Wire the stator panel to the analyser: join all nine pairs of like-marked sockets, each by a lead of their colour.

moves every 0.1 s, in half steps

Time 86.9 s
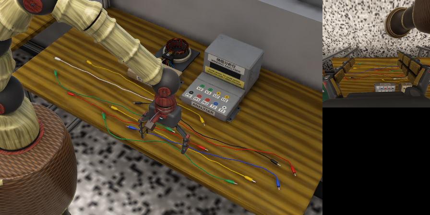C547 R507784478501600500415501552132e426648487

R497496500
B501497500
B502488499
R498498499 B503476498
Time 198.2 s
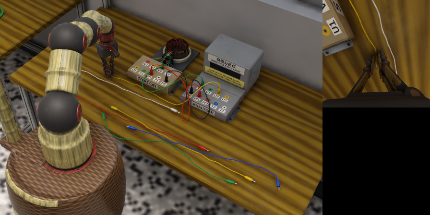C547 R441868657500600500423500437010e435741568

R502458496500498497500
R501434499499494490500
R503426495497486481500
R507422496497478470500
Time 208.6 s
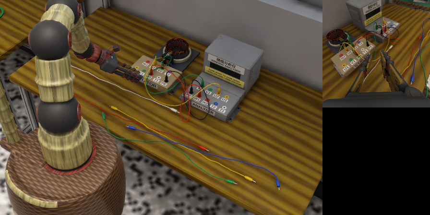C547 R476834612573567511514500401028e426701544

R501522378495530548500
R501522378496530549500
R499524380500530551500
R499528382503530548500
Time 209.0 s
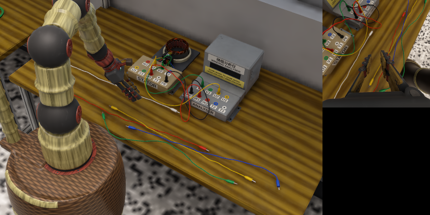C547 R476840588548588498495500400028e436689536

R499544391506532548500
R497562404507532547500
R498570438509530543500
R497570467509528537500
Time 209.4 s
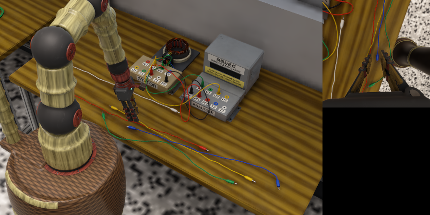C547 R475851569517599496474500403028e451686535

R499556490508522527500
R499538496507518520500
R500518497506512513500
hold
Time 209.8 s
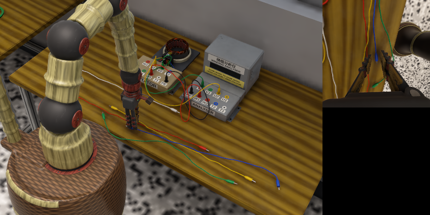C547 R475861569501600499461500408028e463690543

hold
hold
R500500500500500500492
R500516500500496500500
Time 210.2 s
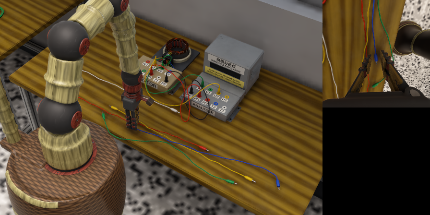C547 R475861568500600500461500408028e463691543

R500530500500494500500
R499536499500494500500
R500528500501498499473
R499516496
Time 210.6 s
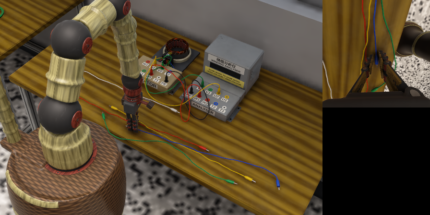C547 R475868569500600500464500407013e464697546

R500504497
hold
hold
hold
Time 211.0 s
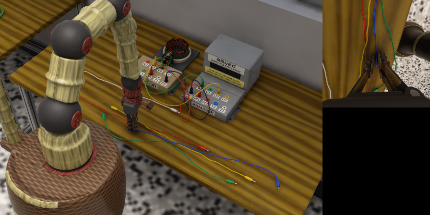C547 R475868569500600500464500407011e464697546

R500482497
R500460497500498500500
R501434499497492494500
R503420497492486488500
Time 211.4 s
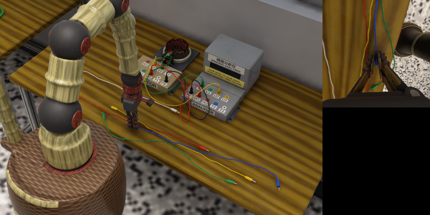C547 R475862569502600500466500406010e462691544

R508406509490480480500
R514400522486474472500
R525402542485470462500
R534412561485468457500
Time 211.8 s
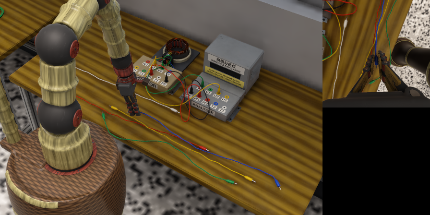C547 R477843573520598493482497402010e450680536

R542428580488468454500
R546442593491470451500
R547460597496472450500
R548470602501472448500
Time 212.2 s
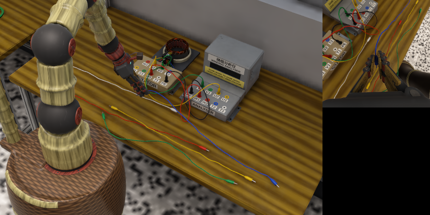C547 R486831591552585494501493400010e440683540

R548476602506470449500
R547478603508470449500
R545478604513468451500
R547480603515468451500
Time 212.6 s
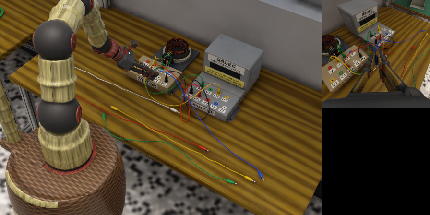C547 R494827610575566508516493402010e436696547

R545482604518468454500
R545484604521468454500
R546498602522466456500
R545520594523464460500
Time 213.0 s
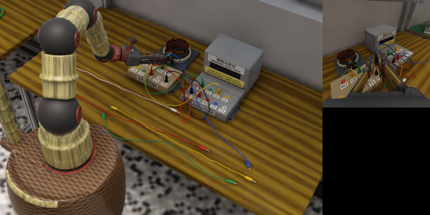C547 R505824634588534534537497407010e437713553

R538550576525464464500
R531576553521466470500
R521588527518470475500
R514582512515474481500
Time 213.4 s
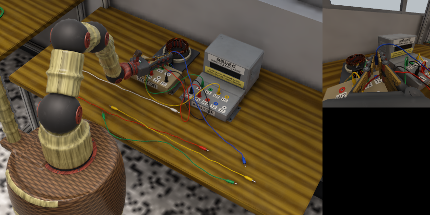C547 R511838647582509556556499417010e444741556

R507564502511482488500
R506544497
R506524497
Re498530486
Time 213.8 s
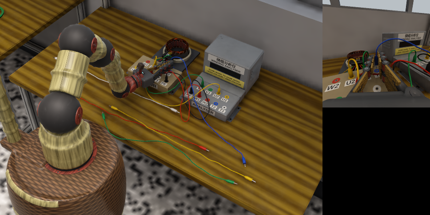C547 R512848648578501562562500422010e447755556

hold
hold
hold
hold
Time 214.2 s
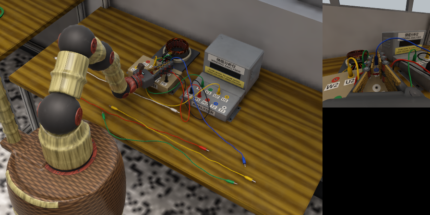C547 R513849648578502562562500422010e447756554

R500498497
hold
R500498497
R500500497
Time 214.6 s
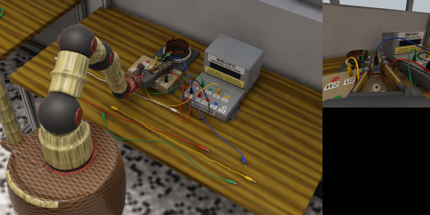C547 R513849648578502562562500422010e447756554

R500502497
R500504497
R500506497
R502508496
